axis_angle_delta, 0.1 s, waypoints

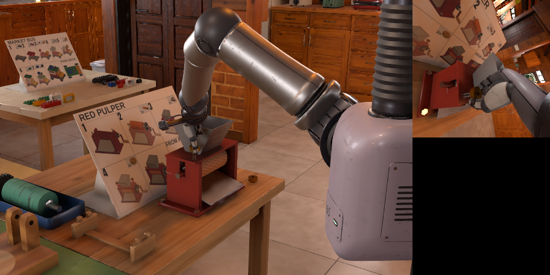R 325 -607 188, -17 -15 -97, 15 -98 13, 15, tips 12 19 104, 12 55 106, 5 38 53, -8 36 47. Base. Camera 351 727 656, -4 -95 -32, -100 4 1

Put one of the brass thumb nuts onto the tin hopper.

position: 0.0 0.0 -0.7; rotation: 0.87 -0.48 0.06 0.4; gripper: 0.0; thumb: 0.0 1.0 -0.2; index: 0.1 -1.0 -0.2; middle: 0.0 0.0 0.0; ring: 0.0 0.0 0.0
base: 0.0 0.0 0.0
